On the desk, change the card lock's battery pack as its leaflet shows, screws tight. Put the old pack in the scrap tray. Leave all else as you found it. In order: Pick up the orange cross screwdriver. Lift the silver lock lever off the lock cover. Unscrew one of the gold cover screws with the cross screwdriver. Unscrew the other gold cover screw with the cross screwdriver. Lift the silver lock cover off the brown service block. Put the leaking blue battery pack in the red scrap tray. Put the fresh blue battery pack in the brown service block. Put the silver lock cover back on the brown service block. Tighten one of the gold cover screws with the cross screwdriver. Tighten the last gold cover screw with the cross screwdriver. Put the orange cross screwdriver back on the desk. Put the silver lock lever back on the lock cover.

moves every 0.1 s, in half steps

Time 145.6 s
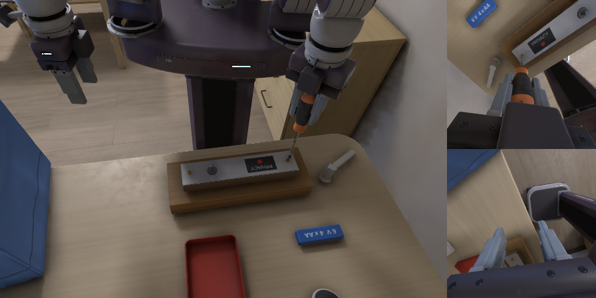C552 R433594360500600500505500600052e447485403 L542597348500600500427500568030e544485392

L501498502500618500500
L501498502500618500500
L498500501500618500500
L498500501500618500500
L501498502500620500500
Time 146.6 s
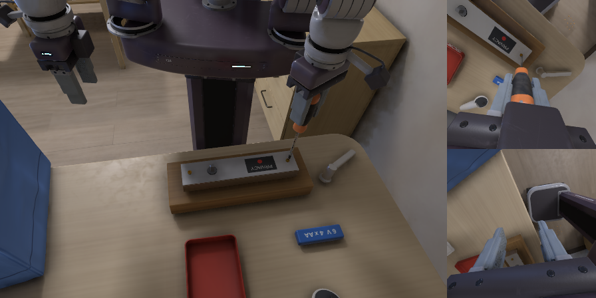C552 R433594360500600500505500600052e447485403 L542597348500600500580500559030e544485391

hold
L500498503500500500500
hold
hold
L500502500
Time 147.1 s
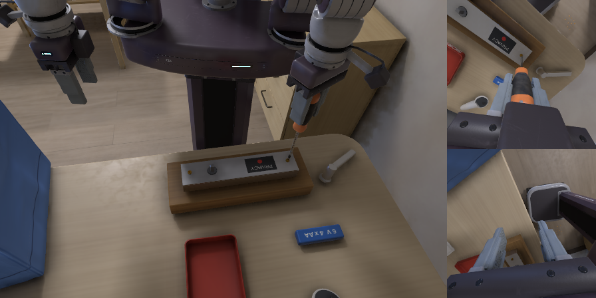C552 R433594360500600500505500600052e447485403 L542597349500600500581500559030e544485392

L498506501
L498506501
L500506503
hold
hold
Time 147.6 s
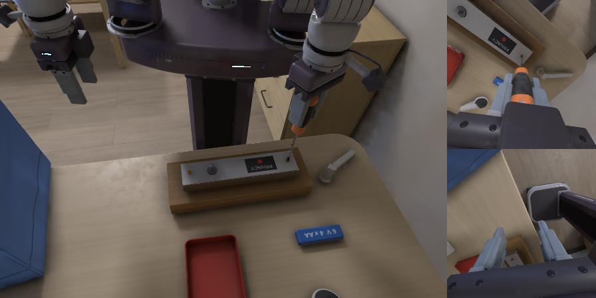C552 R433594360500600500505500600052e447485403 L542599349500600499581501559030e544486390

L501500502
hold
L501500502502492499500
L501500502502452499500
L501500502502406499500
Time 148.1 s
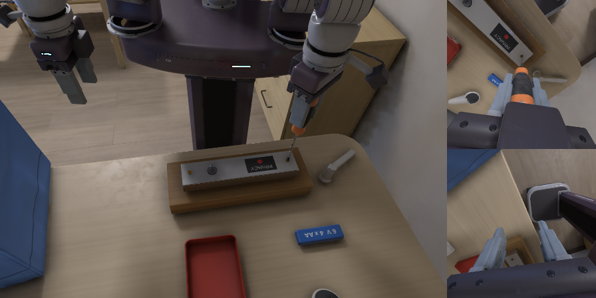C552 R433594360500600500505500600052e447485403 L542599349500600500563500577030e544486390

L501500502500384500500
L501500502500382500500
L501500502502380499500
L501500502502380499500
L501500502502382499500
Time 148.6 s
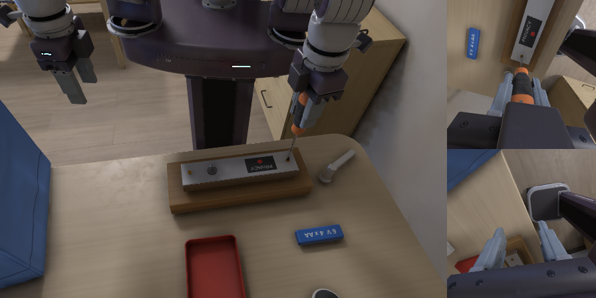C552 R433594360500600500505500600052e447485403 L542599349500600500459500591030e544486390

L501500502502382499500
L502500503502380499500
L502500503499380498500
L502500503500380497500
L501500502502382499500
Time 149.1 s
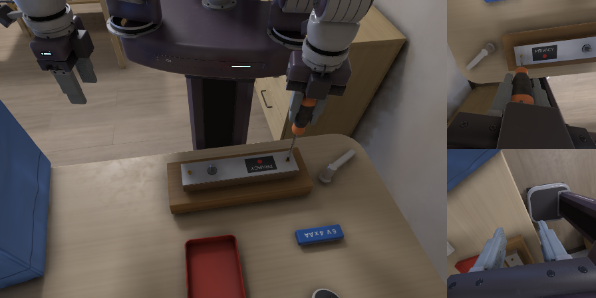C552 R433594360500600500505500600052e447485403 L542599349500600499400500502030e544486390

L503500500502380499500
L504500502502380499500
L502500503502380499500
L502500503500382497500
L502500503502380499500
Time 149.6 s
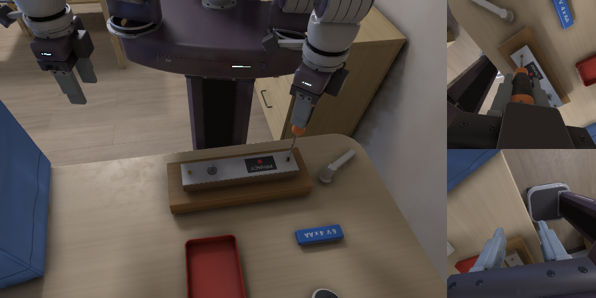C552 R433594360500600500505500600052e447485403 L542599349500600500454500411030e544486390

L502500503502380499500
L502500503502380499500
L502500503502380499500
L502500503502380499500
L502498503502390499500
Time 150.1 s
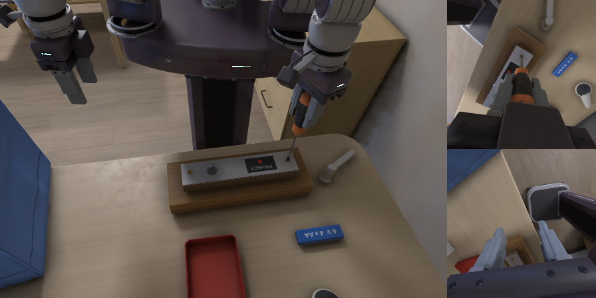C552 R433594360500600500505500600052e447485403 L542599349499600500559500419030e544486390

L501492502502436499500
L501486502503492498500
L500488500502552499500
L500494500500596500500
L500498500500616500500
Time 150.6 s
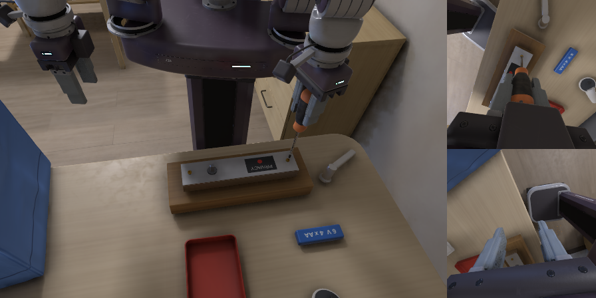C552 R433594360500600500505500600052e447485403 L542597349501600500532500405030e544485391

L500498500501618502500
L500498500501618502500
L501498502500618500500
L501500502500618500500
L498500501501618502500
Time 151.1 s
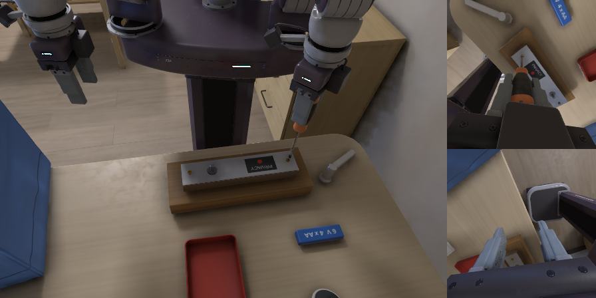C552 R433594360500600500505500600052e447485403 L542597349500600500430500429030e544485392

L500498500501616502500
L500498500500618500500
L501500502500618500500
L501500502500618500500
L501498502500618500500
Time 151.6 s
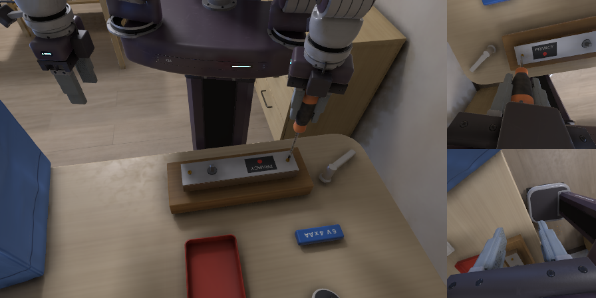C552 R433594360500600500505500600052e447485403 L542597349500600500405500531030e544485391

L500498500500618500500
L500498500500618500500
L500498500500618500500
L500498503500618500500
L500500503500618500500
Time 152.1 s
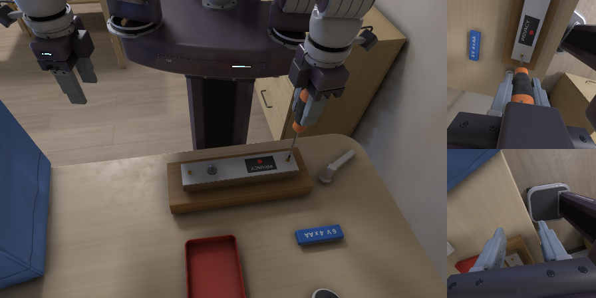C552 R433594360500600500505500600052e447485403 L542597349500600500485500599030e544485392

L500500500500618500500
L500498500500618500500
L501498502500618500500
L501498502500610500500
L500498500500570500500
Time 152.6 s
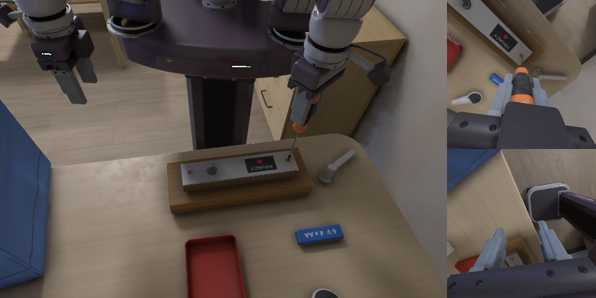C552 R433594360500600500505500600052e447485403 L542597349500600500577500563030e544485391

hold
L501500502500504500500
hold
hold
L498500501
L497504500
